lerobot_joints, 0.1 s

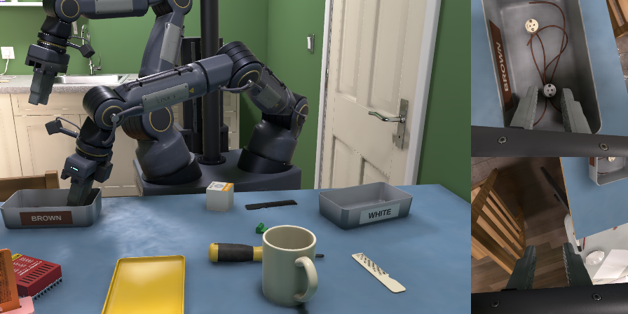R joints 60 -43 -3 118 -18 68 52, 93 -457 1123, 4 -33 -94, 91 -37 17, 32. L joints -51 79 26 46 -19 64 129, 308 -390 936, -19 -33 -93, -87 50 0, 28. Torso joints 501. Base. Camera 1216 -346 1304, -90 31 -30, 32 95 0
{"right_j1.pos": 59.8, "right_j2.pos": -42.5, "right_j3.pos": -3.4, "right_j4.pos": 118.2, "right_j5.pos": -18.4, "right_j6.pos": 67.8, "right_j7.pos": 51.7, "right_grip.pos": 29, "left_j1.pos": -51.2, "left_j2.pos": 79.0, "left_j3.pos": 26.1, "left_j4.pos": 45.9, "left_j5.pos": -18.7, "left_j6.pos": 64.2, "left_j7.pos": 129.4, "left_grip.pos": 26, "t1.pos": 501.3, "forward.pos": 0.0, "left.pos": 0.0, "turn_left.pos": 0.0}

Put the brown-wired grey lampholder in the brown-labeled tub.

{"right_j1.pos": 59.8, "right_j2.pos": -42.5, "right_j3.pos": -3.4, "right_j4.pos": 118.2, "right_j5.pos": -18.4, "right_j6.pos": 67.8, "right_j7.pos": 51.7, "right_grip.pos": 29, "left_j1.pos": -51.8, "left_j2.pos": 76.1, "left_j3.pos": 26.3, "left_j4.pos": 43.3, "left_j5.pos": -17.6, "left_j6.pos": 69.5, "left_j7.pos": 129.4, "left_grip.pos": 62, "t1.pos": 501.3, "forward.pos": 0.2, "left.pos": 0.0, "turn_left.pos": 0.0}
